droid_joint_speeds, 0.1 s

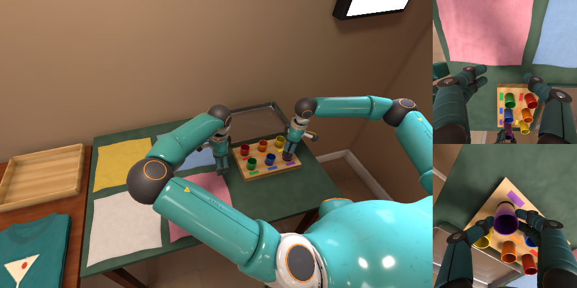R joints 103 44 -76 94 93 -87 -64, 491 -56 933, 1 0 -100, -72 70 -1, 32, tips 0 -25 145, 12 25 147, -12 25 146. L joints 126 80 -105 110 -71 77 49, 459 269 998, 1 2 -100, 100 0 1, 61, tips 0 40 146, 12 -38 147, -12 -39 147. Torso joints 448. Base. Camera -32 399 1685, 64 -16 -75, -26 -97 -1

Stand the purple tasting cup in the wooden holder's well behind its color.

[-0.02, 0.01, -0.01, 0.03, -0.02, 0.02, 0.02, 0.86, 0.000, 0.000, 0.000, 0.000, 0.000, 0.000, 0.000, 0.000, 0.000, 0.00, 0.00, 0.00, 0.00, 0.00, 0.00, 0.00, 0.51, 0.000, 0.000, 0.000, 0.000, 0.000, 0.000, 0.000, 0.000, 0.000, 0.000, 0.000, 0.000, 0.00]
